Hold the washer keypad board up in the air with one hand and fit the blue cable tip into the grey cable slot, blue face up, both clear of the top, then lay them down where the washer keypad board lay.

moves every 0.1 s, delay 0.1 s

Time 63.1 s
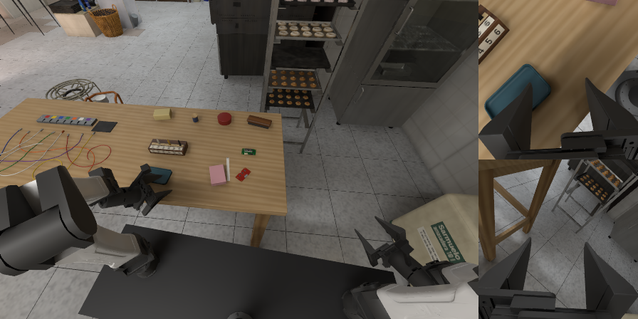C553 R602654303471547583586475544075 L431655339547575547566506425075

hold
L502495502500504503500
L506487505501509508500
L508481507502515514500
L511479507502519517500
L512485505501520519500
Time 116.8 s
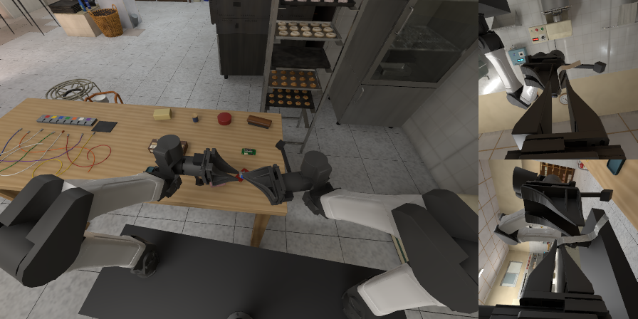C553 R503618328401504487504600497004 L500622326600503492508499600021

hold
L505503500
L511505500
L514505500
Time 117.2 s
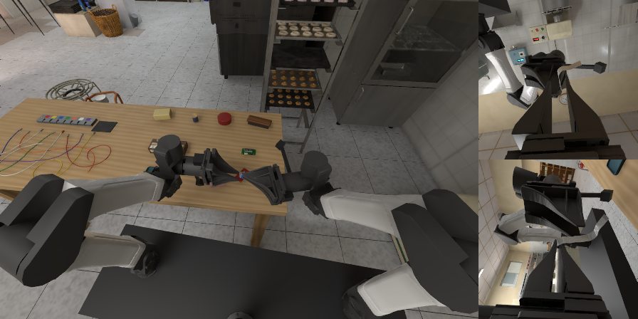C553 R502618328401504487504600497004 L501623326600504491509500600021

L513503502
hold
L505498504
hold
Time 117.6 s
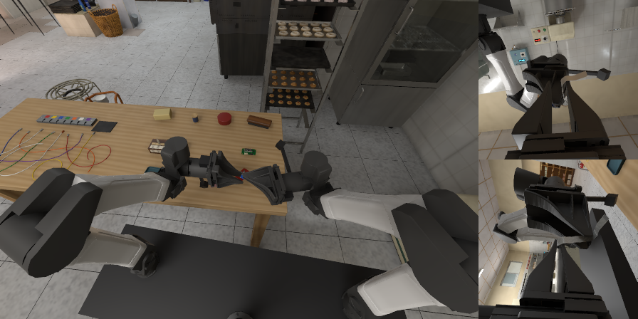C553 R502618328401504487504600497005 L504624326599504491509501600021

hold
L502496505
L502495506
hold
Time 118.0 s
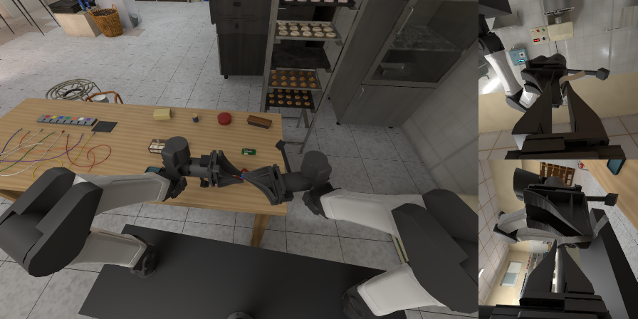C553 R502618328401504487504600497004 L504624326600504491509500600021

L501497504
hold
hold
hold
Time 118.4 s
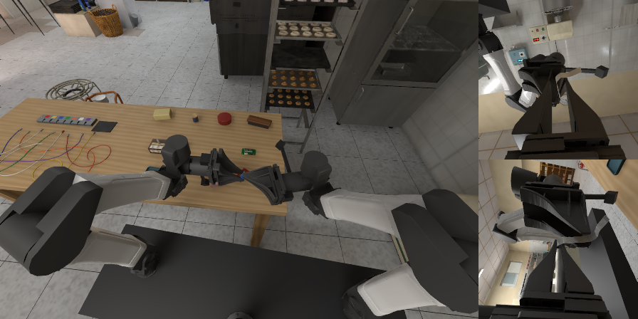C553 R502618328401504487504600497005 L504623327600503491509499600021

L500499501499499500497
L500499501499499500496
hold
L500500501500499500497
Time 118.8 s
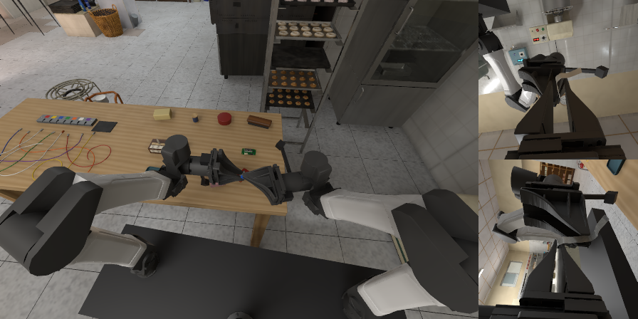C553 R502618328401504487504600497005 L504623327600503491509500600017

hold
L500500502500500500497
hold
L500500501500500500497
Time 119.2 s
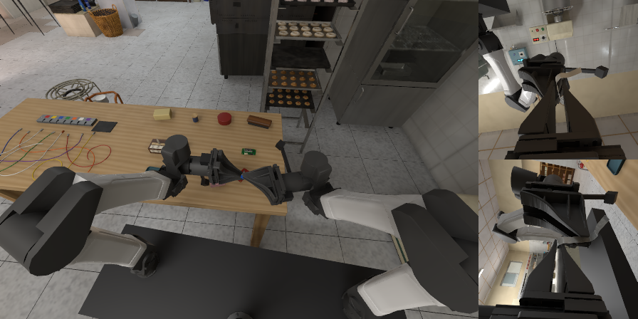C553 R502618328401504487504600497005 L504623327600503492509500600011

hold
L501499500500500500497
hold
L500499501
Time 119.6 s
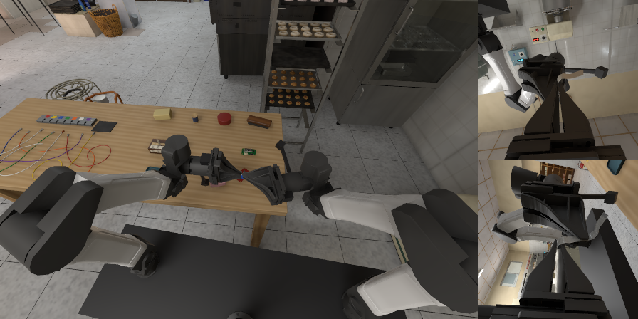C553 R502618328401504487504600497005 L504623327600503491509500600002

hold
hold
R500501499500499500510
R500501499500499500508
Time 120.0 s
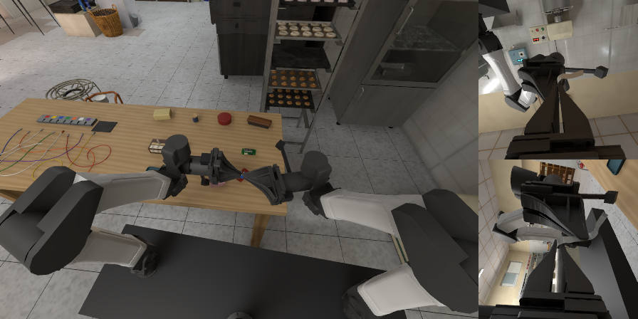C553 R502618328401504487504600497014 L504623327600503491509500600002

hold
hold
hold
hold
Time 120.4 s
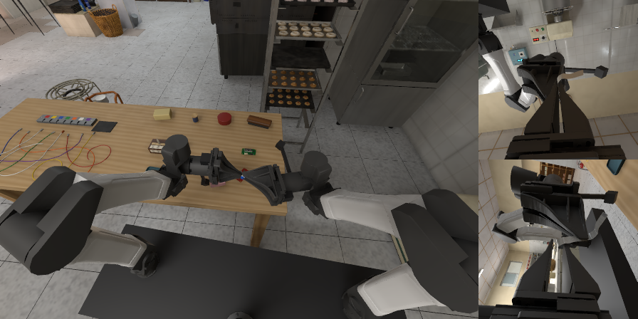C553 R503618328401504487504600497015 L504623327600503491509500600002

hold
hold
hold
hold
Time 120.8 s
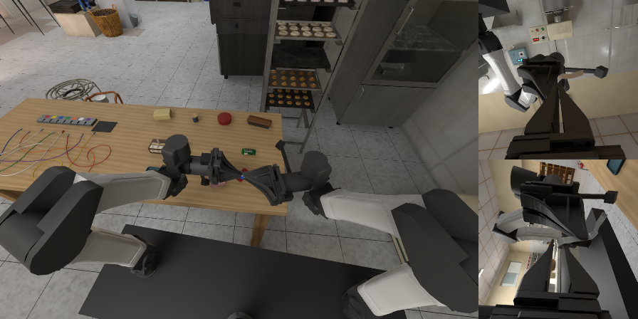C553 R503618328401504487504600497013 L504623327600503491509500600002

hold
hold
hold
hold
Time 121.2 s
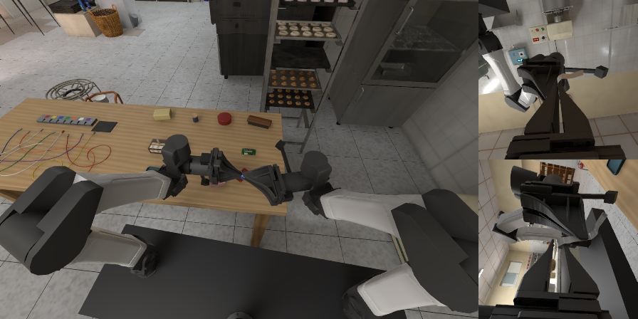C553 R503618328401504487504600497013 L504623327600503491509500600002

hold
hold
hold
hold
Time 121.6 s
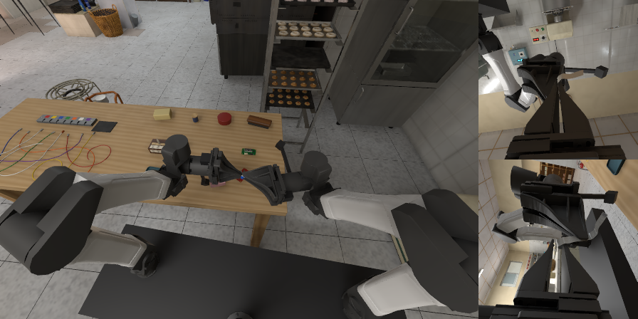C553 R503618328401504487504600497013 L504623327600503491509500600002

hold
R501501498
R503501498
R504501497
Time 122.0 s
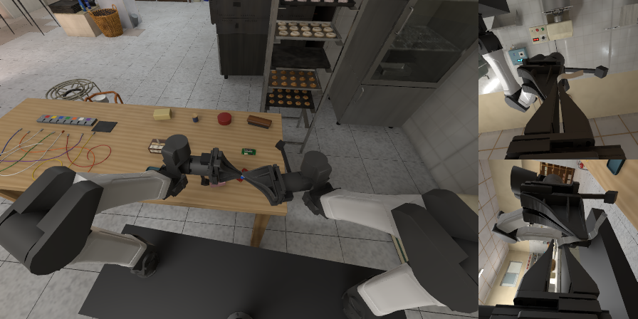C553 R503618328401504487504600497013 L504623327600503491509500600002

R505501497
R506500496
R506500496
hold
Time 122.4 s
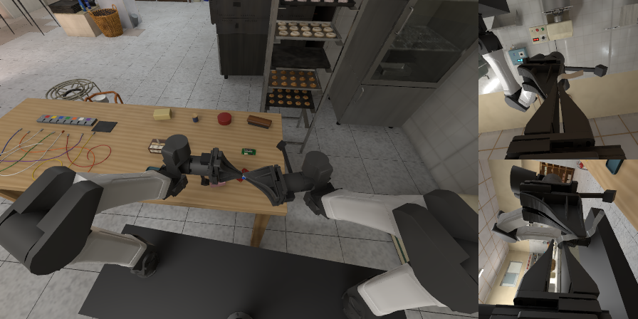C553 R504618328401504487504600497013 L504623327600503491509500600002

hold
hold
hold
hold
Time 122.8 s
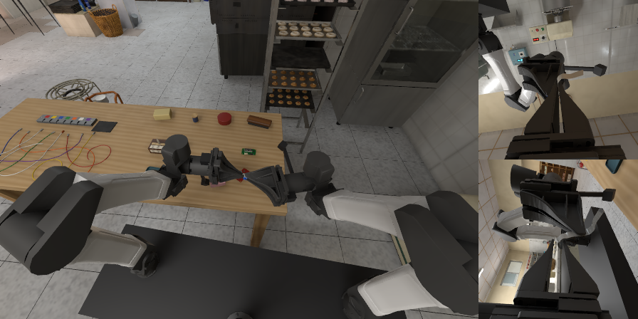C553 R505618328401504487504600497013 L504623327600503491509500600002

hold
hold
hold
hold
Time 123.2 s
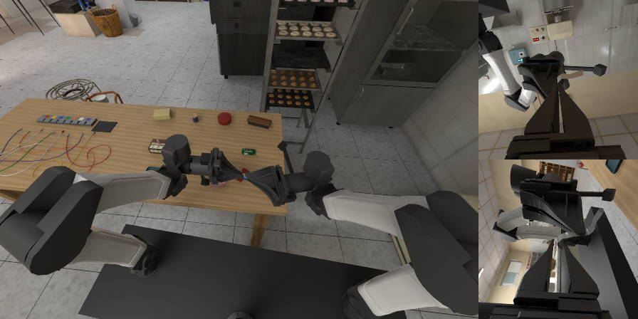C553 R505618328401504487504600496013 L504623327600503491509500600002

hold
hold
R501501496 L501500501506500499500
R501501495499499500500 L502499501513501497500
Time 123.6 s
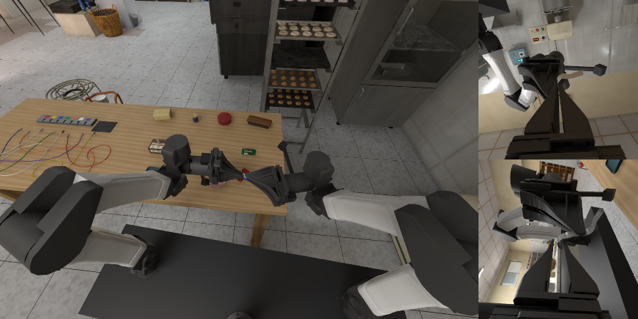C553 R505618328401504487504600496013 L504623327600503491509500600002

R500502493 L503499502520502496500
R500502493498499501500 L503498503525503494500
R500502493 L504496504528503493500
R500501494498500501509 L504495504529504493500
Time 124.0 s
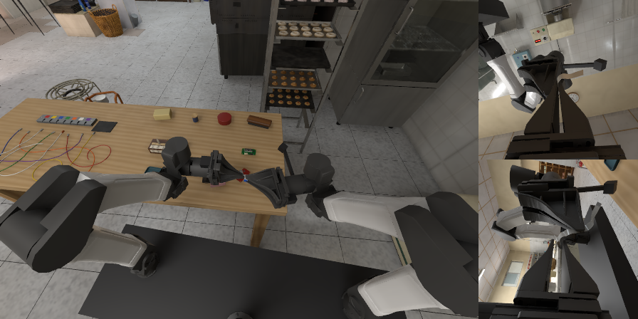C553 R505620326401504486504600494013 L505624327599502490510485598002

R499498495 L504493503530504493500
R499497496498500501500 L504492503531504492500
R499497496 L504494503531504492500
R499499496498501501500 L504494503531504492500
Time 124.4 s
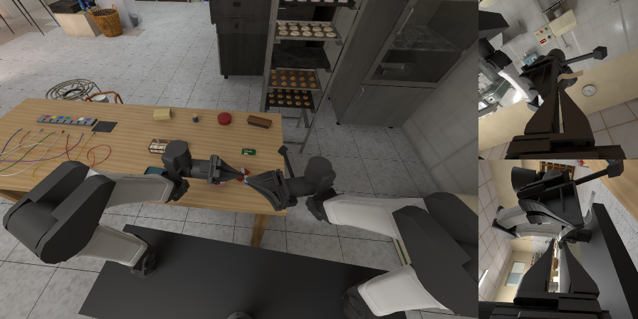C553 R505620325401503486504600492013 L506624328599499486512462592002

R499500496 L504492503532504492500
R500501497498501501500 L503491502532504492500
R500501497 L503491502532504492500
R500503497498501500500 L503492501531504493500
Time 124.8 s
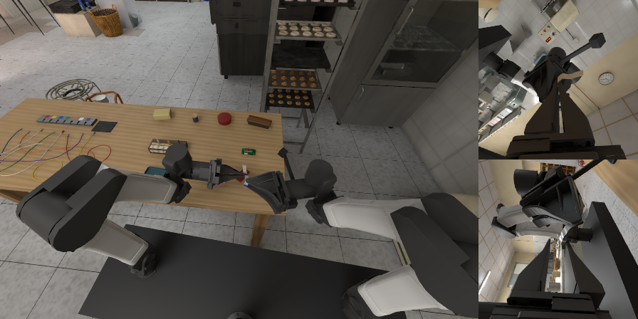C553 R505621323401502487504599490022 L507623328598497482513440579002

R499504497498502500500 L503492501531503493500
R499504497498502500500 L503493501531503492500
R500504498498502501500 L503494501530503492500
R500504499498502501500 L503494501530504492500
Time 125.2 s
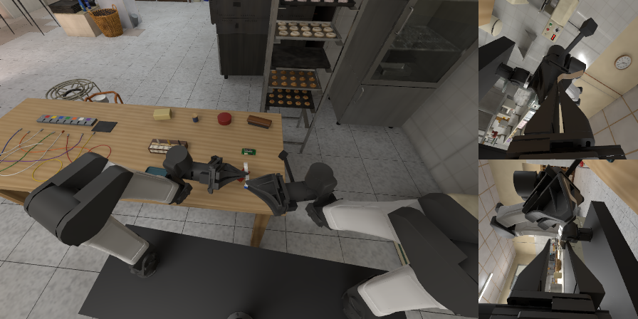C553 R505623323401502489504599487022 L508623329598497478511423563002

R500505499498503501500 L503491500531504492500
R500504498498503501500 L504491500531504492500
R500504499498503501500 L504491500531503492500
R500504499498503501500 L504492501531503492500
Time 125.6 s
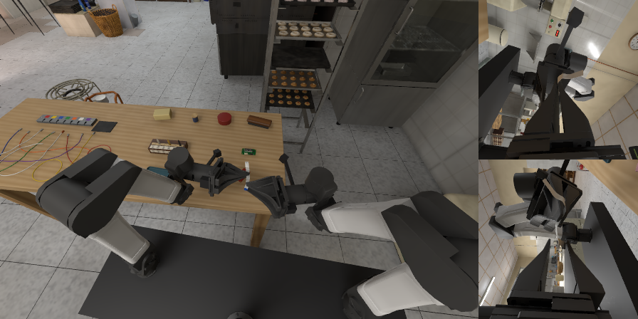C553 R505625322400502491503599485022 L509622328596497474508410542002

R500505500498503501500 L503492501531503492500
R500505500498503501500 L503492501531503492500
R500505500498503501500 L503494500530503492500
R501505499497503501500 L503496500528503493500
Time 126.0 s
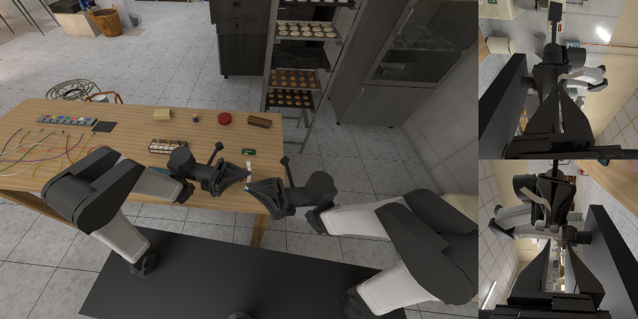C553 R505626323400501495502599484022 L510620328595498469503402517002

L503497501522502494500
R500502499498501501500
hold
hold
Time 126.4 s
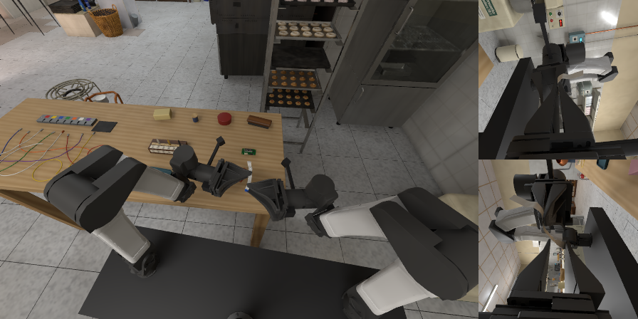C553 R506627323400500498501598483022 L510620328594499467499400501002

hold
hold
hold
hold
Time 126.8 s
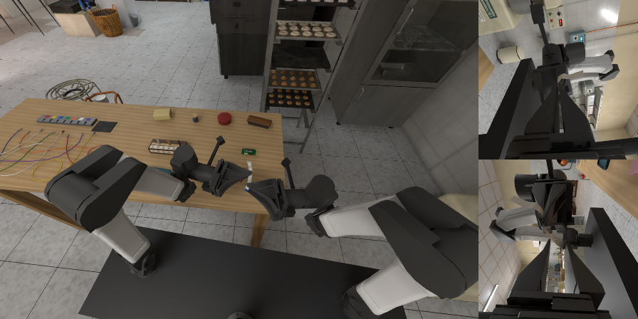C553 R506627323400500498500599483022 L510619328594499467498400499002

hold
hold
hold
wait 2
R499503496498499500505
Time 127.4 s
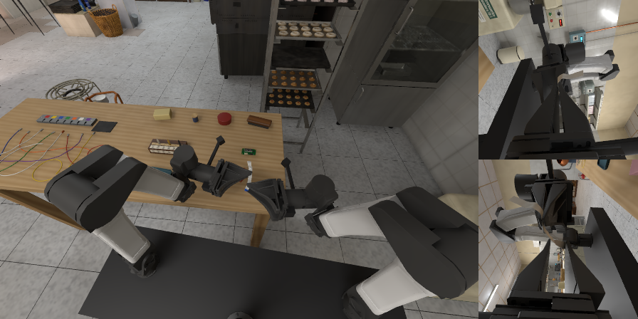C553 R506627323400500498500598483022 L510619328594499467498400499002

R498504495
R498505494
R497505493
R497505493
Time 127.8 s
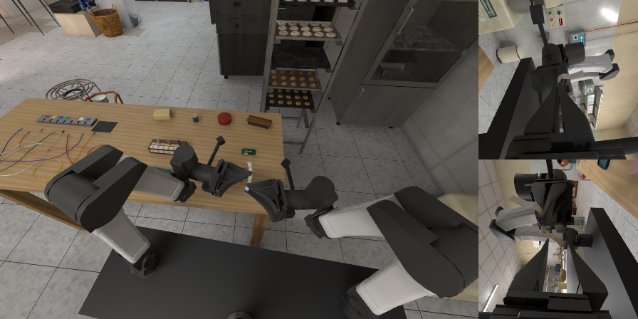C553 R505627322400499498500599483027 L510620328594499466498400499002

R497505493
hold
R498505494
hold
